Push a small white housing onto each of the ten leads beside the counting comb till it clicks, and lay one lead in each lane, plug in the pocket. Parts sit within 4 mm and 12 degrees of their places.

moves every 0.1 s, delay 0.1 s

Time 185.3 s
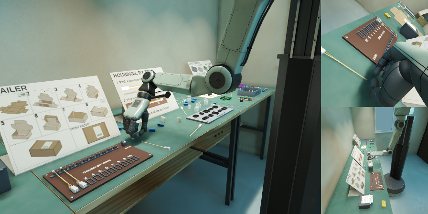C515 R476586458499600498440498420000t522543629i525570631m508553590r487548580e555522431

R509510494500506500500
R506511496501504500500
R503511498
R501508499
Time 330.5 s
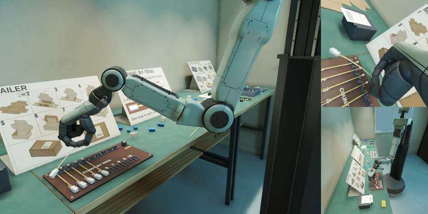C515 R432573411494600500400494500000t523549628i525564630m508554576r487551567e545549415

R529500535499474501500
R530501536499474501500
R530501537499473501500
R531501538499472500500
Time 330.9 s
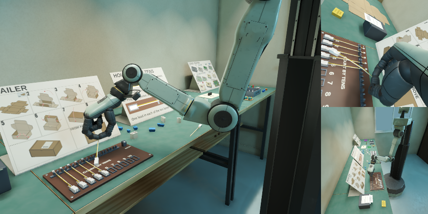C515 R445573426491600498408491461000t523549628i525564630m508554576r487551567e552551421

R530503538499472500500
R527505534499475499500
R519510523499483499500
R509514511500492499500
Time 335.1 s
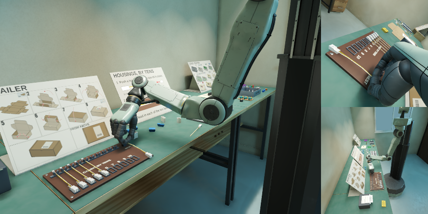C515 R464586441494599485449484415000t524549628i525563630m508554576r487551567e549549431

R501490498
R499483498
R493478495
R485477489
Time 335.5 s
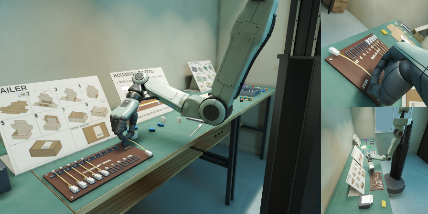C515 R464580440494599486449485415000t524549628i525563630m508554576r487551567e549549431

R475486480
R467497474500500500500
R463502472
R463502472
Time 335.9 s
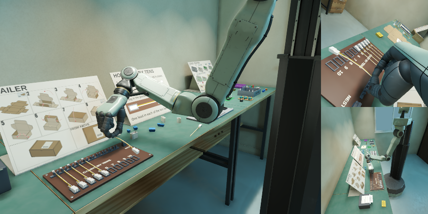C515 R452575431495599486449485415000t524549628i525563630m508554576r487551567e542547431

R467502474
R472503478
R481507485
R490510492
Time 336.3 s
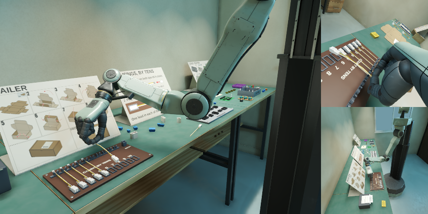C515 R438577421495599486449485415000t524549628i525563630m508554576r487551567e532543430

R496507497
hold
hold
R499504499501498502500t498510494i502489493r500501500
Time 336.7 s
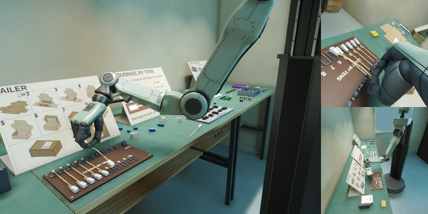C515 R436579419494599486449485415000t524549628i525563630m508554576r487551567e530542429

R498508498502496503500
R499509498501497503500
R500509499501500502500t501508496i498492495
R501508499501502501500t503506497i497495497m500499501r500499501
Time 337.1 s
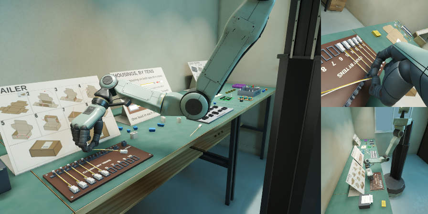C515 R435582419491599487453485413000t521550628i530562630m508554576r487552567e531543429

R501506499501503501500t503503499i497498499m500499503r500499503
R501504499m500499505r500498505
R501503499500501500500m500499505r500499505
R501502499500500500500m500499504
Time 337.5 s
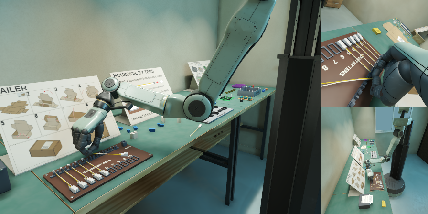C515 R436585419490599489450485414000t519550628i526562630m508553580r487550571e533544428

R502502498500498500500
hold
hold
Rm500500501r500499501
hold
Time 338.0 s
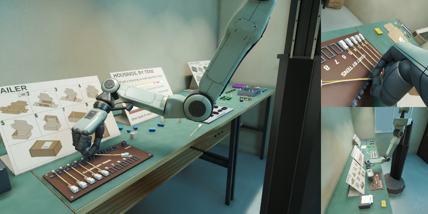C515 R436585418490599488452485414000t518550628i526562630m508552583r487550573e533544427

R501499500
R501492500
R500485500500501500500
R500485500499505499500
R500489500499509498500
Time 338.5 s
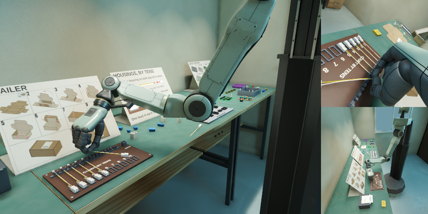C515 R436582418490599489451485414000t518550628i526562630m508552584r487549574e533544427

R500494501499511498500
R500498501498511498500
R500500501498512499500
R500501501498512499500
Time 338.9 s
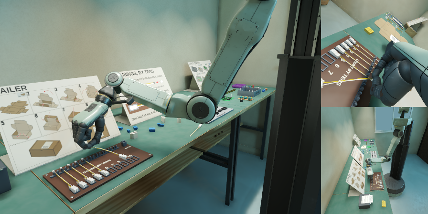C515 R436579418491599488438485423000t518550628i526562630m508552584r487549574e536545426

R500500500498511499500
R501500500498511499500
R501500501499512499500
R500500501498512498500
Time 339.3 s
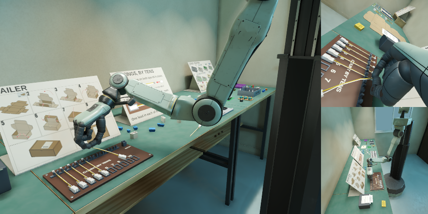C515 R436579419491599486425484436000t518550628i526562630m508552584r487549574e541547425

R500500501498511499500
R500500501498511499500
R501501501498512499500
R501500500498512500500
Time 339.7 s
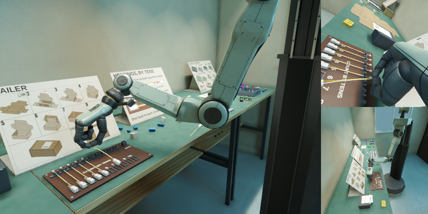C515 R436579419490598485414484451000t519550628i526562630m508552584r487549574e545549423

R501500500498511500500t503502499i500497498
R500500501498511499500
R500500501498512499500
R501501500498511500500
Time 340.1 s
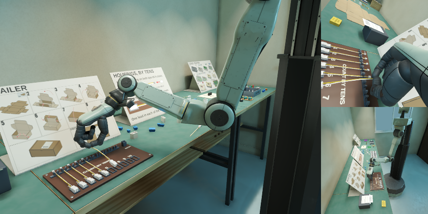C515 R437579419488598483407483468000t518550628i525562630m508552584r487549574e550550421

R500500500499506501500
R500500500500502500500
hold
hold
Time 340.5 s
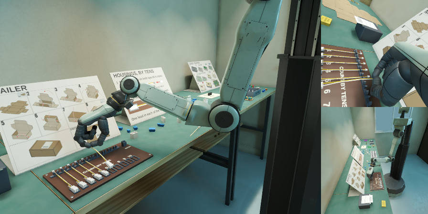C515 R437579419487598483404483478000t518550628i525562630m508552584r487549574e553551420

R499503499500495502500
R499507498500492503500
R499510499500494502500
R500510499500498501500
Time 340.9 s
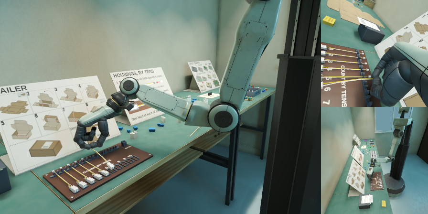C515 R436581419486597482406481472000t518550628i525562630m508552584r487549574e552551420

R501508499500502501500
R501506499501503501500
R501504499501503501500
R500502499
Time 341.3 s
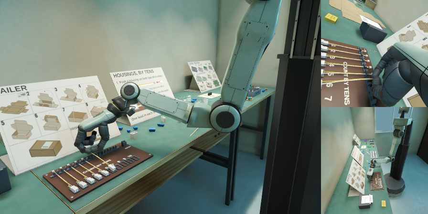C515 R436585418484597483406480472000t518550628i525562630m508552584r487549574e554551420

R502502499500499500500
R503502498
R502502499500499500500
hold
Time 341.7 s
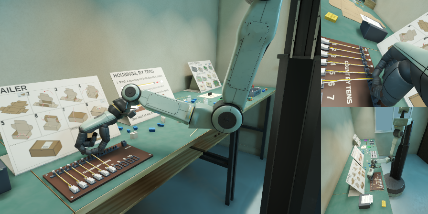C515 R437586418484597483406479473000t518550628i525562630m508552584r487549574e555552419

R500500500
hold
hold
hold
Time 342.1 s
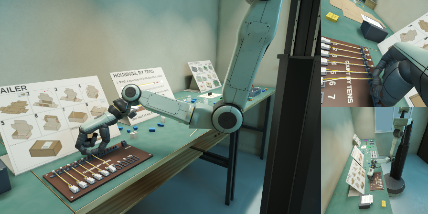C515 R437586418484597483406479472000t518550628i525562630m508552584r487549574e555552419

Rt502502500
Rt501501500i500499500
Rt500499500i500501500
hold
Rt500498500i500501500
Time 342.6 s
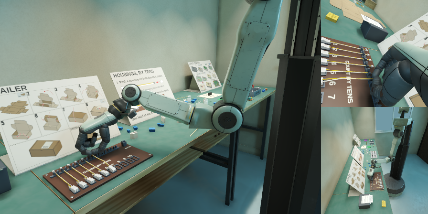C515 R437586418484597483406479472000t518550628i525562631m508552584r487549574e555552419

Rt500498500i500502500
Rt500496500i499503500
Rt502492501i499507500m500500502r500500502
Rt503491501m500500503r500500503
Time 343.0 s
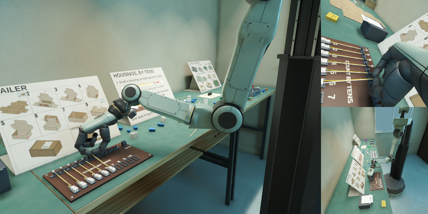C515 R437586418484597483406479472000t518547628i525565630m508552584r487549574e555552419

Rt504492501r500499504
Rt504494501i500502500m500500503
Rt503495502m500500503r500500502
Rt501496502
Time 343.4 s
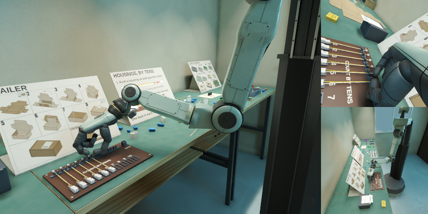C515 R437586418484597483406479472002t523540627i524571630m508552587r487548578e555552419

Rr500500501
hold
Rt499499501
Rt498499501
Rt498500501
R500500500
R500498500t497501501
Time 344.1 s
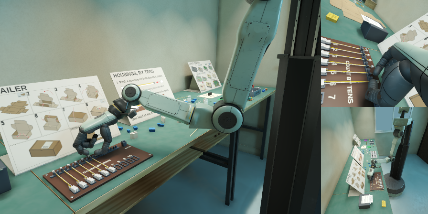C515 R437585418484597483406480472004t524538629i524571630m508552589r487548580e555552419

R500495501
R502487504500501500500
R506482509500503500500t499502500
R517487522501507499500t501502499
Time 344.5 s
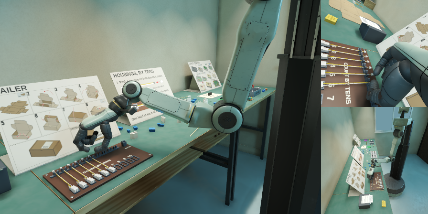C515 R438581419483597483406479473003t521539630i524571630m508552589r487548580e555552419

R528495536501511499500t501502499
R533499543501513499500
R535501546501515498500
R536501547501515498500
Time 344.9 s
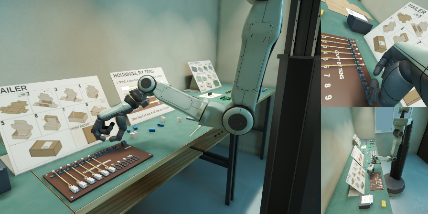C515 R451579435482598487402481490001t522541629i524571630m508552589r487548580e565553418

R536500547501515498500
R536500547502515498500
R537501548502515497500
R537501548502515497500
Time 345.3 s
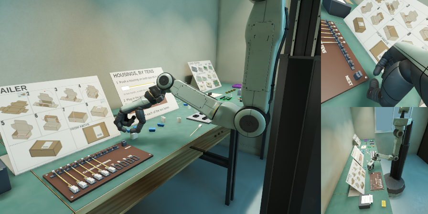C515 R468579455482598492402483512001t522541629i524571630m508552589r487548580e575553414

R535500548501515497500
R536500548501515497500
R536501548501515497500
R536501548502516497500
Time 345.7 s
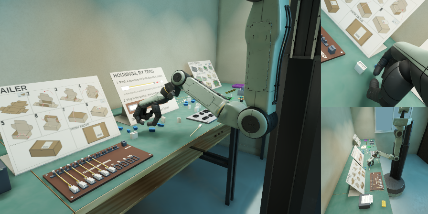C515 R482579473483599496406486532001t522541629i524571630m508552589r487548580e578553411

R536500548502516497500
R536500548501515497500
R535500548501515497500
R536500548501515497500
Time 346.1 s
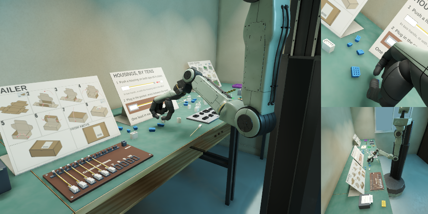C515 R501579496486599500417488555001t522541629i524571630m508552589r487548580e576553411

R536500548500515497500
R536499549500516498500
R536500549501516498500
R536500549501515497500
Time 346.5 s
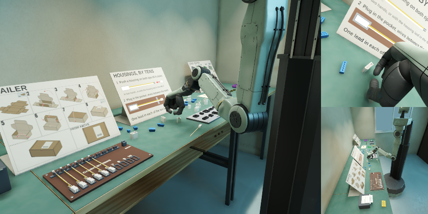C515 R516579514489599502430491571001t522541629i524571630m508552589r487548580e573553418

R535500549500515497500
R536500549500516497500
R536500549500516497500
R536499549500515497500
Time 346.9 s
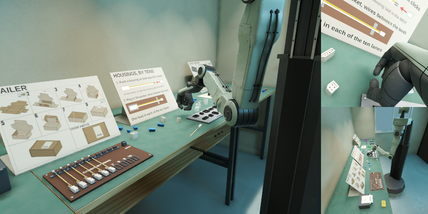C515 R535580538493600503450494587001t522541629i524571630m508552589r487548580e571552430

R536499549500515498500
R536499549500516498500
R536499549500516498500
R536499549500515498500
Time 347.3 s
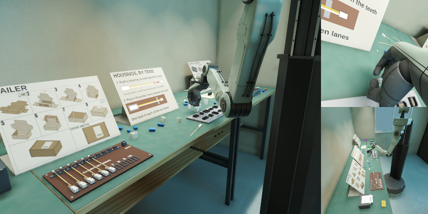C515 R552579558496600502472497596001t522541629i524571630m508552589r487548580e572549445

R536500549499515498500
R536500549499516498500
R536499548500515498500
R532501543500513498500
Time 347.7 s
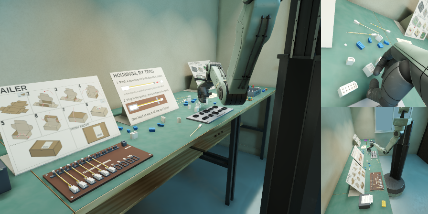C515 R567580577498600500492500600001t522541629i524571630m508552589r487548580e575541463

R526504536500512498500
R516509523501508499500
R508513511
R503509503501501499500
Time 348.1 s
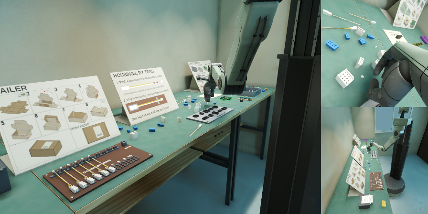C515 R579583592499600499509501600001t522541629i524571630m508552589r487548580e577533476

R500502501
hold
hold
R491507502501501500500
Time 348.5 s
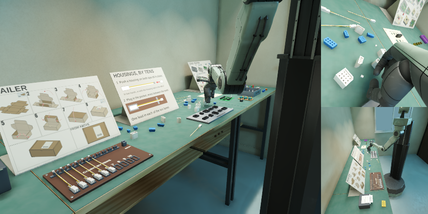C515 R579584592500600500509501600001t522541629i524571630m508552589r487548580e577532476

R483513503501502500500
R484516503
R490514502
R497509500500501500500
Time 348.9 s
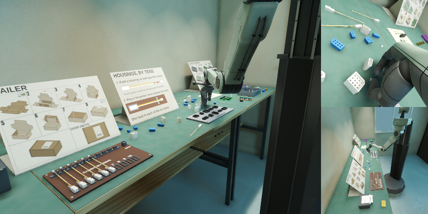C515 R574590594500600500511500599001t522541629i524571630m508552589r487548580e575532477

hold
R500500500
hold
Rt500501500i500499500
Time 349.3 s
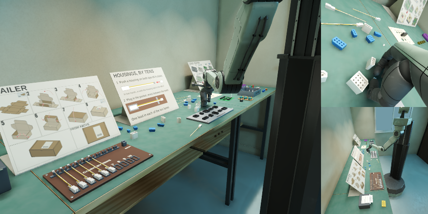C515 R573591594500600500512500599001t522541629i524571630m508552589r487548580e574532477

Rt500504500i500495500
Rt500504500
Rt500504500i500495500
Rt500504500i500495500
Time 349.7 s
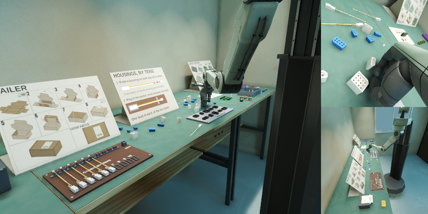C515 R573591594500600500512500599000t522545629i525567631m508552589r487548580e574532477

hold
Rt500500499i500499499
Rt501502497i501497497m500500499r500500499
Rt501505497i501495497m500500496r500500496
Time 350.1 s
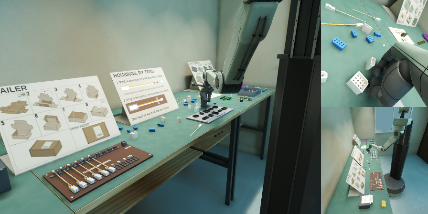C515 R573591594500600500512500599000t522546629i525566631m508552589r487548580e574532477

Rt501506497i501495497
Rm500500496r500500496
Rm500500496r500500497
R500498500m500500496r500500497
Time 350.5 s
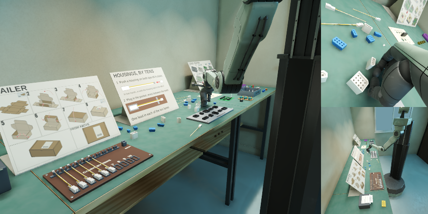C515 R573591594500600500512500599000t522546628i525565631m508552584r487548575e574532477

R500487500m500500496r500501497
R499476497500499500500
R493472485500496500500m500500496r500501497
R487476471500494500500
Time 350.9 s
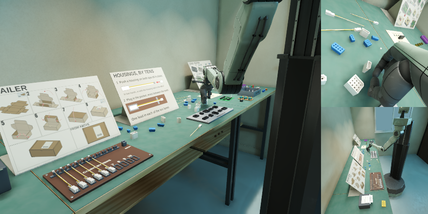C515 R573584593500600500510500599000t522546628i525565631m508552580r487549571e574532477

R481485457500491500500m500501497r500501497
R478495448499488500500
R477500444498487500500
R476500444499487500500m500501499r499502499
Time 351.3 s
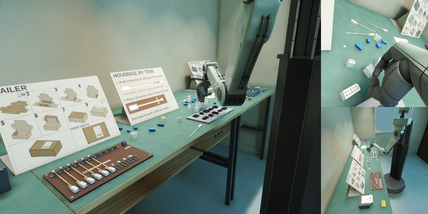C515 R564579573501600501496499600000t522546628i525565631m508553576r487550568e573542462

R475500444499488500500
R476500443498488501500
R476499443498487501500
R476499444499487500500
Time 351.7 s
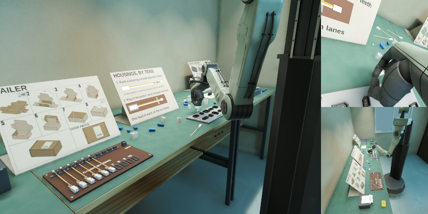C515 R552578549500600501477499597000t522546628i525565631m508554575r486552567e572550441

R476500444499487500500
R475500443498487501500
R475500443498487501500
R476500443499488500500
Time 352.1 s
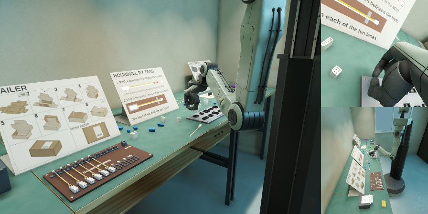C515 R541578524500600501459499591000t522546628i525565631m508554575r486552567e573553422

R476500444499488500500
R476500444498487501500
R476500444498487501500
R476500444499487501500
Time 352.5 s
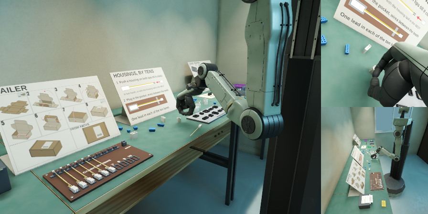C515 R529577499501600501442500582000t522546628i525565631m508554575r486552567e578553405

R478500448499488501500
R480499454499490500500
R484499463499492501500
R488500473499494501500
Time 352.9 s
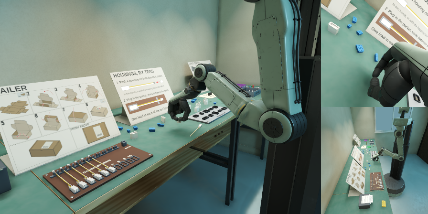C515 R519577478501600501430500571000t522546628i525565631m508554575r486552567e587550393

R493501485498496501500
hold
hold
R500500500500500500500
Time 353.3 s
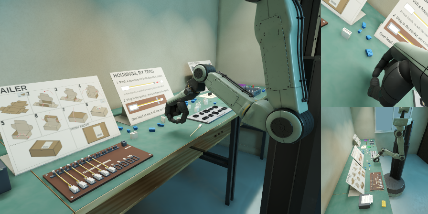C515 R517577473500600500426500568000t522546628i525565631m508554575r486552567e591549392

hold
hold
hold
R500498500e500497500
R500493500e500492500
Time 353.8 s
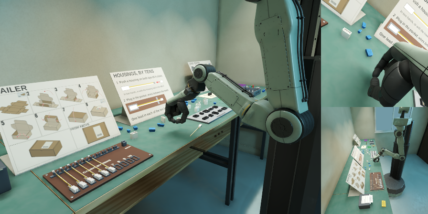C515 R517577473500600500426500568000t522546628i525565631m508554575r486552567e591549392

R500487500e500487500
R500482500e500483500
R500478500e499481501
R500476500e498481502
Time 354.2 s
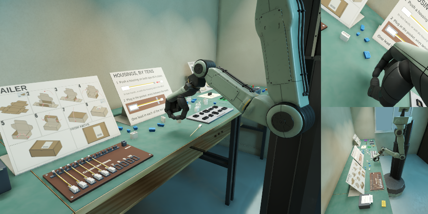C515 R517571473500600500426500568000t522546628i525565631m508554575r486552567e591544392

R500478500e499481501
R500479500e499481501
R500481500e500481500
R500481500e500481500
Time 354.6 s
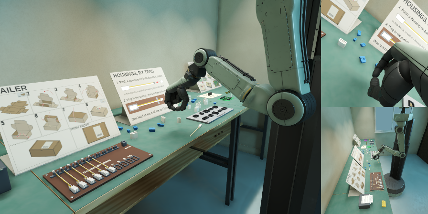C515 R517561473500600500426500568000t522546628i525565631m508554575r486552567e591536392

R500482500e500481500
R500482500e500481500
R500481500e500481500
R500481500e500481500
